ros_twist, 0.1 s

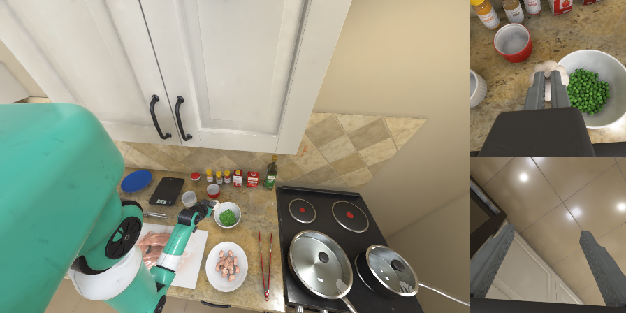R 372 -269 931, 1 0 -100, -80 -60 0, 80. L 124 519 1074, 29 65 -71, 91 -41 -1, 7. Base. Head 86 43. Camera 206 83 1810, 5 73 -68, 100 -7 0

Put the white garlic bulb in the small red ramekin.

right_twist: {linear: {x: 0.000, y: 0.000, z: 0.000}, angular: {x: 0.00, y: 0.00, z: 0.00}}
right_gripper: {position: 0.080}
left_twist: {linear: {x: -0.027, y: 0.227, z: -0.018}, angular: {x: -0.04, y: -0.01, z: 0.26}}
left_gripper: {position: 0.004}
cmd_vel: {linear: {x: 0.000, y: 0.000}, angular: {z: 0.00}}
head: {pan: 0.00, tilt: 0.00}
